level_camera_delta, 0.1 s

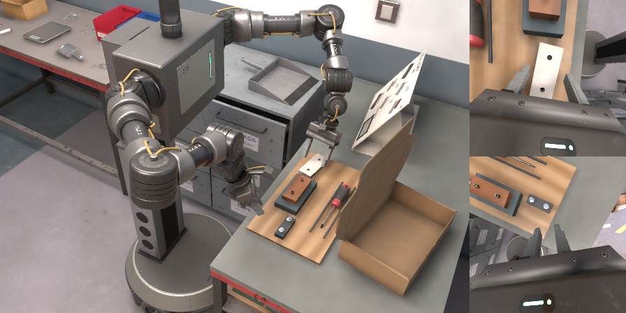R 70 970 885, 42 90 3, 7 0 -100, 26. L 284 1061 1196, -27 91 -32, -76 0 65, 68. Base. Camera 1114, 0 66 75, 100 0 0

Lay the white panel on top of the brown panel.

L500513499500501499500 B500500500
